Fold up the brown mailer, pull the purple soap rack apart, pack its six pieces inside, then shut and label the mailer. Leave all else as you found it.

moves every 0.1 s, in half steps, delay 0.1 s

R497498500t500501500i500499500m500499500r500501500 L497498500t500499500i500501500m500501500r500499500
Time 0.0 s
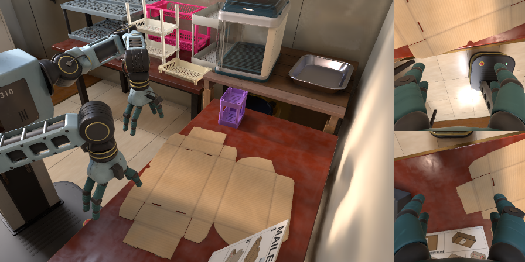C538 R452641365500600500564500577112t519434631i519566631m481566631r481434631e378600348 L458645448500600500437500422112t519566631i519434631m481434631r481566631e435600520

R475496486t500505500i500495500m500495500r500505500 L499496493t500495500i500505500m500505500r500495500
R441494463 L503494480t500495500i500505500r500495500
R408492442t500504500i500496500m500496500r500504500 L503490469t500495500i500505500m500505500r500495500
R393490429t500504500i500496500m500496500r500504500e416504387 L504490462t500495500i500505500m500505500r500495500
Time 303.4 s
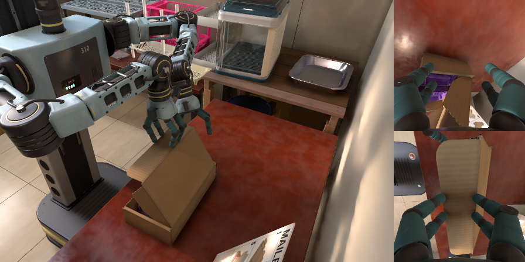C538 R481633411509599495587490451045t519469632i519530631m481530631r481470632e419590364 L503656446526589464596472500083t519550631i519450631m481450631r481550631e490592541

L514498489515540521500
L513498490514540523500
L514500492513540524500
Rt499500500 L514500492511542523500
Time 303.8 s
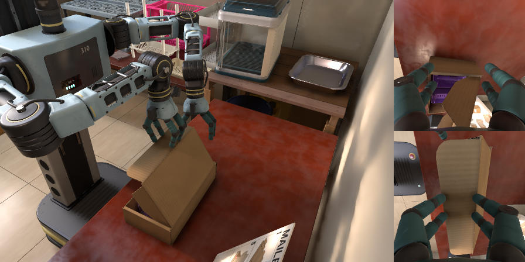C538 R481633412509599495587490451044t519470631i519530631m481530631r481470631e419590364 L505656444504595470595488472083t519550631i519450631m481450631r481550631e493591535

L510506487508538520500
L499526476504526513500e513508453
L486546466
L482556467
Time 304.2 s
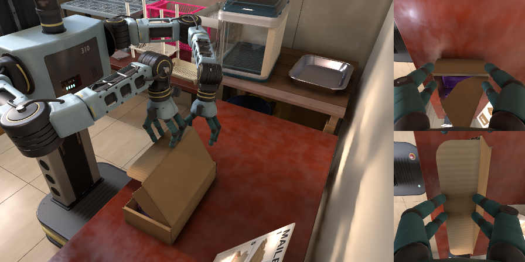C538 R481633412509599495587490451044t518470631i519530631m481530631r481470631e419590364 L506657442488596475589499454083t519550631i519450631m481450631r481550631e494592529

L485554476
L492544489
Rt501500501 L496534493
L497528500
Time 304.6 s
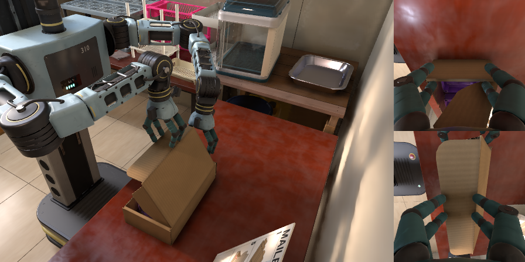C538 R481633412509599495587490451044t518470631i519530631m481530631r481470631e419590364 L504667438487596476588500453083t519550631i519450631m481450631r481550631e495596524

L497524500
L497524500
hold
Lm500500501
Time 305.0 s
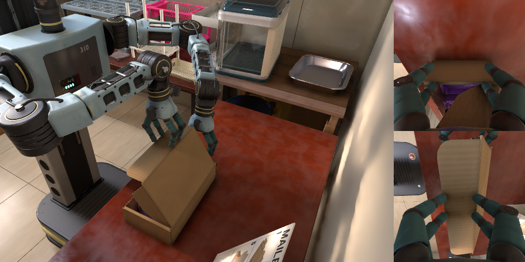C538 R480633412509599495587489451043t519471631i519530631m481530631r481470631e419590364 L504668438487596474588499453083t519550631i519450631m481450630r481550631e495597524

Rt500498500 Lm500500502
hold
hold
R493514501497498497500
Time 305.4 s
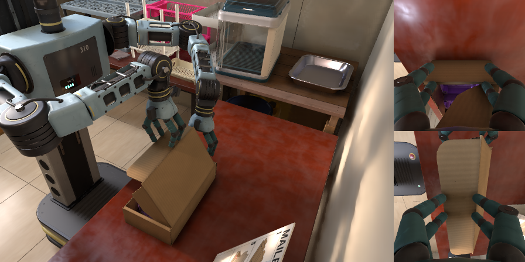C538 R481633412509599495587489451043t519470631i519530631m481530631r481470631e419590364 L504668437487595473588499453083t519550631i519450631m481450630r481550631e495597524

R482532504496498493500 Lr500501501
R475548506494496489500
R472558506492496486500t499499500 Lm500500502
R476564504490498482500
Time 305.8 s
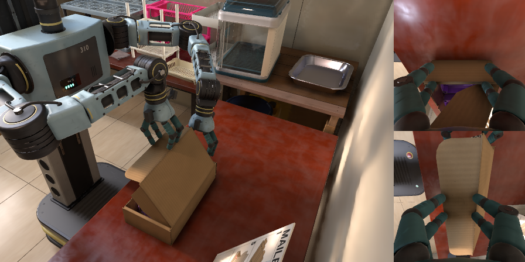C538 R478637412513599493587486453044t519469631i519529631m481530631r481470631e418592363 L504667438486595473588500453083t519550631i519450631m481450631r481550631e495597524

R483570503487500479500i500503501
R496572496486500474500t500502499i500505501m500504501r500503500
R510566490483500469500i500507502m500506502
R520560489480500463500t500504499i500508502m500506502
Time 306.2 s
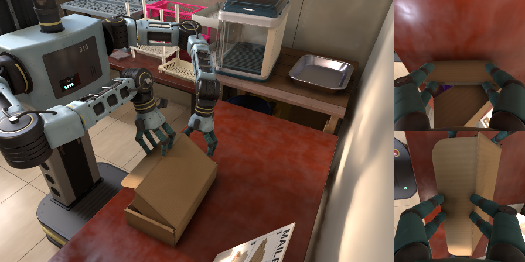C538 R474646414525596487585471455043t518466631i519525630m481526630r481467631e415596360 L504668438486595474588500453083t519550631i519450631m481450632r481553631e495597524

R525554489479500462500t500505500i500509502m500506502r500503500 Lr500493502
R518552493479500459500t500505500i500509502m500505501e504518507 Lm500500499r500488503
R504548499479500459500t501505500i500510502r500501500 Lr500481504
R499538504485500467500t501505500m500501500r500499500 L493510501r500476505
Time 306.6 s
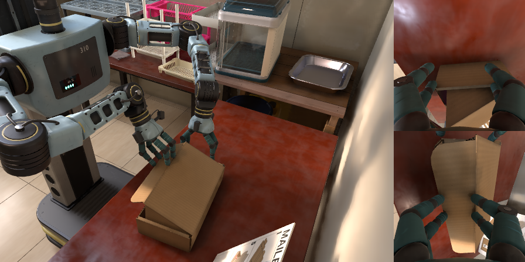C538 R477655411545586476576449460043t518468631i519527630m481531632r481470631e414600360 L505669437489596473589497454083t519550631i519450631m481450632r481566627e495597524

Rt501504500i500509502m500498499r500499500 Lr500473505
Rt501503500i500508502 Lr500470505
R504504499499502499500 Lr500468504
Ri500507501 Lr500467504
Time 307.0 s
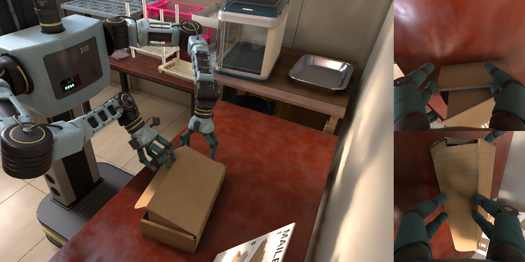C538 R477659412557577471568436464043t519472631i519530631m481531631r481470631e414602360 L505669437490596473589497454083t519550631i519450631m481450631r481563628e495597525

Lr500466503
R504502499500498500500t501501500 Lr500466502
R503500500500492500500 Lr500466501
R499496501500486503500t501500500 Lr500466501
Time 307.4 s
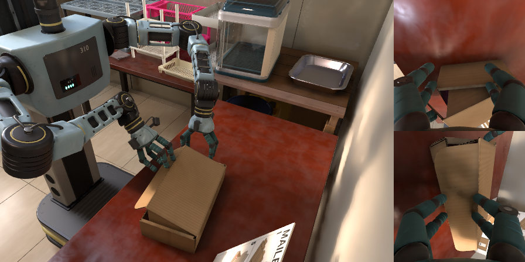C538 R477659412557577470568436464043t519472631i519531632m481530631r481470631e414602360 L505669437490596473589496454083t519550631i519450631m481450631r481556630e495597525

R494492503500482503500t500499500 Lr500467501
R493490501500482503500i500505500 L491508506t500492500i500508500m500507500r500477501
Rt499499500i500497499 L494486517t500488500i500512500m500511500r500482501
Ri500494499 L503466525507500507500m500511500r500485501
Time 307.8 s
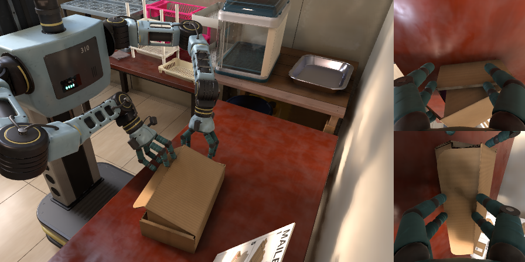C538 R476659413558577476572437471049t519471631i519536632m481530631r481470631e412601358 L505668437490596472589496454080t519548631i519452631m481451631r481552630e495597525

L518458518507486507500t500494500i500510500m500510500r500488501
R497500500 L531462506507472507500t500482497i500528495m500528495r500474495e503478492
Rt500499500 L538476493507460507500t499500500i500501500m500501500r500501500
L542484486506456506500t500505500i500493500m500494500r500506500
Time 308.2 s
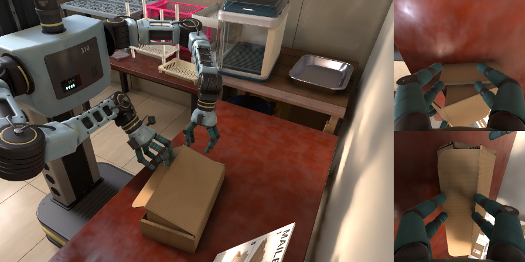C538 R476658413559578477573437473045t519471631i519531631m481530631r481470631e411600358 L507663440488596475592500460049t519533631i519469631m481468631r481532631e495595527

L544488485504452504500r500512501
L544488485504452504500
L544488485503452503500
Rt500499501 L544488485503452503500
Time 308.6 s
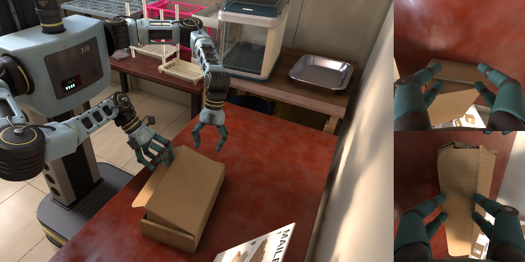C538 R476658413559578477573437472045t519470631i519531631m481530631r481470631e411600357 L515661438492596475599505486059t519538631i519463631m481463631r481537631e495593523

L542488483501452504500
L542488483501452504500
L540490480501452504500e503494469
L537494475500450503500e500494466
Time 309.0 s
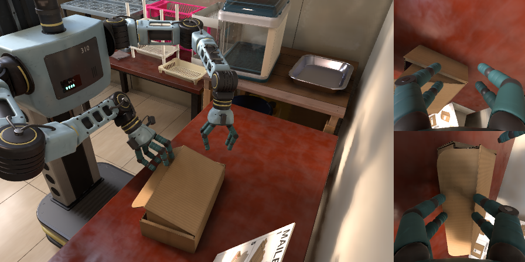C538 R476658413559578477573437472045t519470632i519531631m481530631r481470631e411600358 L523659435496597475598508517060t519538631i519462631m481462631r481538631e496592518

L530498465500450503500e500492458
L521504456500452503500
Rt500500499 L516506451501452504500
L514508449501452504500
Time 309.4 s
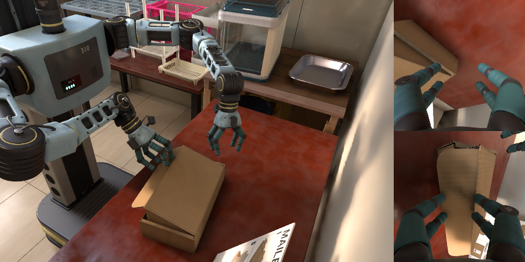C538 R476658413559578477573437472045t519470632i519531631m481530631r481470631e411600357 L528658430501597475590510541060t519538631i519462631m481462631r481538631e496592512

L514510449499452504500
L514510449499452504500
L514508449499452504500
L513508448497450503500
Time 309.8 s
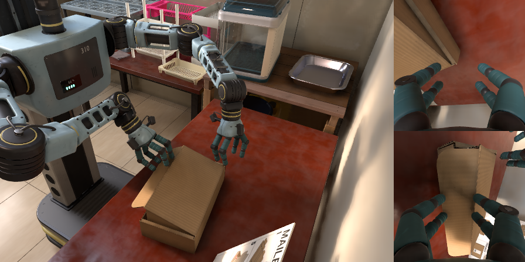C538 R476658413559578477573437472045t519470631i519531631m481530631r481470631e412600358 L531660421504597476575513565060t519538631i519462631m481462631r481538631e495593502

L513508448497450503500
L511510449497452503500
Rt499501501 L511516449497456503500
L507528451496464501500
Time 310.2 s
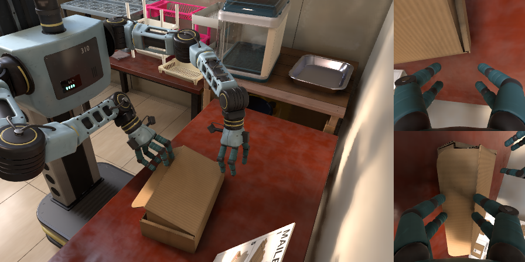C538 R476658413559578477573437472045t519470631i519531631m481530631r481470631e412600358 L534662412508597477553515583060t519538631i519462631m481462631r481538631e493595491

L497552455497476500500
L489566463
L479558479
Rt501499500 L476536493
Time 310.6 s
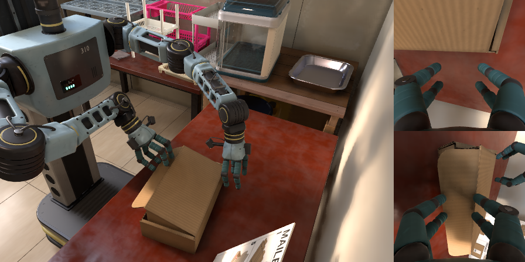C538 R476658412559578477573437472044t518471631i519531631m481530631r481470631e412600358 L534669405511597477538517591060t519538631i519462631m481462631r481538631e487600480

L482514501
L489504503
Le499494496
hold
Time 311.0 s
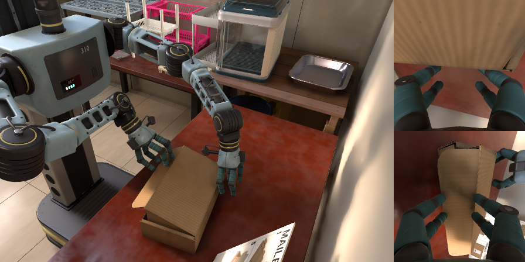C538 R476658412559578477573437472044t519470631i519531631m481530631r481470631e411600357 L531674403512597477538517591060t519538631i519462631m481462631r481538631e487602480

hold
hold
hold
R499498504499500496500t500490499i500508500m500508500r500492500
R496498507499500493500t500486499i500509500m500510500r500490500
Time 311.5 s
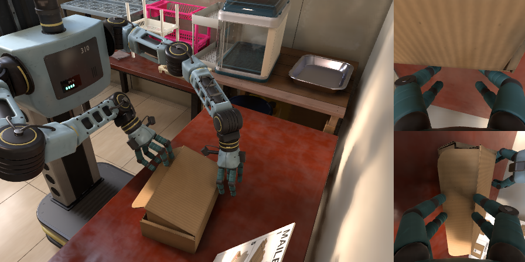C538 R476658412559578477573437472044t519470631i519531631m481530631r481470631e411600357 L531674403512597477538517591060t519538631i519462631m481462631r481538631e487601480

R494498508497500489500t500486499i500508500
R493498510497500489500t500495500r500495500
R493498510494500489500t500501500i500502500
R496496510494500489500t500504501r500499500
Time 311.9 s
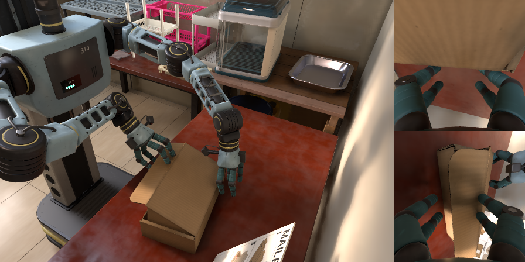C538 R475658414563574476569433473067t519456631i519539631m481539631r481460631e412601358 L531674403511597477538517591060t519538631i519462631m481462631r481538631e487601480

R506496503494500486500
R517494497494500483500
R527496493493500482500e507496504
R530496493493498482500e507500507
